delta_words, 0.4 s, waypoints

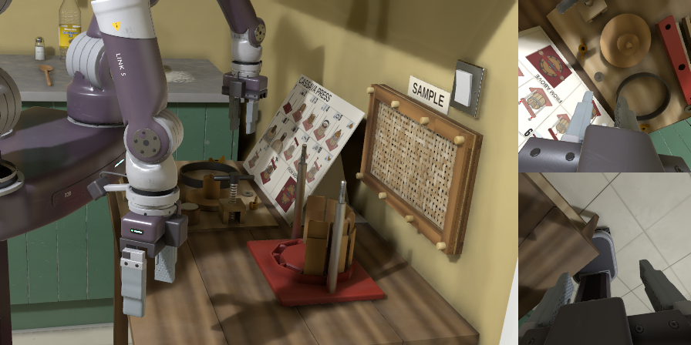R -118 481 865, 0 100 0, -26 0 -96, 94. L -8 436 1586, 1 100 0, -89 1 45, 33. Base. Camera 624, 2 33 94, 100 -7 0

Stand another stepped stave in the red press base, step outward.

R right 0 L left 120 down 14 away 73 ccw 20 B500500500
